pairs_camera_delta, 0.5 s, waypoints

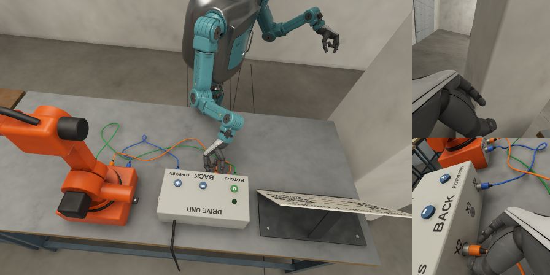R 39 144 922, 16 99 -6, -89 17 42, 17, tips 15 25 124, 15 70 125, 7 43 71. L 677 -476 1226, -4 100 0, -100 -4 -6, 17, tips 15 -25 125, 16 -69 126, 6 -44 74. Base. Camera 886, 6 -58 -81

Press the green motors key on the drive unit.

R: position x=-5 y=-84 z=-16 rotation rx=+0.1 ry=-2.8 rz=+1.9 grip=+1 thumb thumb_x=+0 thumb_y=+0 thumb_z=+0 index index_x=+0 index_y=-1 index_z=+0 middle middle_x=+0 middle_y=+0 middle_z=+3 | L: position x=+0 y=+0 z=+0 grip=-1 thumb thumb_x=+0 thumb_y=+0 thumb_z=+0 index index_x=+0 index_y=+0 index_z=+0 middle middle_x=+0 middle_y=+0 middle_z=+0
